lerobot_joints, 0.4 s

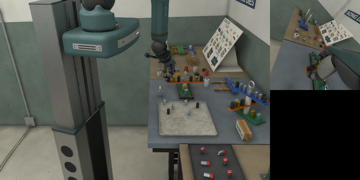R joints -71 69 113 -39 0, 199 448 87, 0 0 -100, 33 94 0, 21, tips 15 22 124, 15 71 125, 7 43 69. Torso joints 932. Base. Camera 507 -787 662, -34 82 -46, 93 36 -4
{"j1.pos": -70.9, "j2.pos": 69.3, "j3.pos": 113.0, "j4.pos": -39.4, "j5.pos": 0.1, "grip.pos": 22, "thumb_x.pos": 15.3, "thumb_y.pos": 21.7, "thumb_z.pos": 124.2, "index_x.pos": 15.2, "index_y.pos": 71.4, "index_z.pos": 125.4, "middle_x.pos": 6.6, "middle_y.pos": 43.3, "middle_z.pos": 69.3, "t1.pos": 931.9, "forward.pos": 0.0, "left.pos": 0.0, "turn_left.pos": 0.0}

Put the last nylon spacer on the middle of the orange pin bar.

{"j1.pos": -70.9, "j2.pos": 66.4, "j3.pos": 114.1, "j4.pos": -37.6, "j5.pos": 0.1, "grip.pos": 21, "thumb_x.pos": 15.3, "thumb_y.pos": 22.2, "thumb_z.pos": 124.2, "index_x.pos": 15.0, "index_y.pos": 71.2, "index_z.pos": 125.5, "middle_x.pos": 6.6, "middle_y.pos": 43.5, "middle_z.pos": 73.6, "t1.pos": 931.9, "forward.pos": 0.0, "left.pos": 0.0, "turn_left.pos": 0.0}
